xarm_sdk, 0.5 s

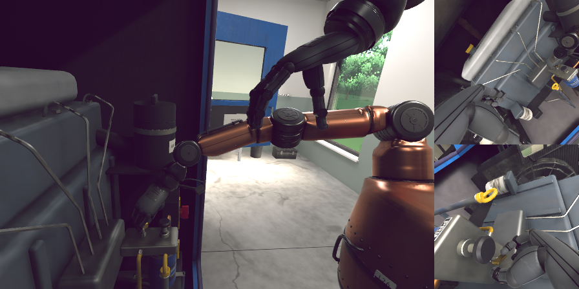R 738 -131 985, 34 -21 -92, 49 87 -3, 14, tips 12 19 104, 15 56 105, 6 36 62, -9 34 56. L 505 104 1319, 0 0 -100, -100 0 0, 81, tips 13 10 103, 18 -89 104, 3 -89 105, -11 -90 102. Camera 647 392 1371, -15 -94 -29, -99 14 8
right.set_servo_cartesian([737.9, -131.1, 985.3, -178.4, 23.4, 151.5])
right.set_gripper_position(152)
right.move_thumb(12.4, 19.0, 104.4)
right.move_index(15.3, 55.8, 104.5)
right.move_middle(5.6, 36.3, 62.1)
right.move_ring(-8.6, 34.0, 55.5)
left.set_servo_cartesian([504.8, 104.4, 1319.1, -179.9, -0.1, -90.0])
left.set_gripper_position(850)
left.move_thumb(12.6, 10.3, 103.3)
left.move_index(17.8, -89.0, 104.3)
left.move_middle(3.4, -89.5, 105.3)
left.move_ring(-10.6, -90.1, 102.1)

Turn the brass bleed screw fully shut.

right.set_servo_cartesian([747.7, -147.0, 997.6, -178.4, 25.4, 151.8])
right.set_gripper_position(178)
right.move_thumb(12.4, 18.2, 104.1)
right.move_index(12.3, 60.3, 105.7)
right.move_middle(5.6, 36.3, 62.2)
right.move_ring(-8.6, 34.3, 55.0)
left.set_servo_cartesian([507.8, 102.6, 1318.3, -180.0, 0.0, -90.1])
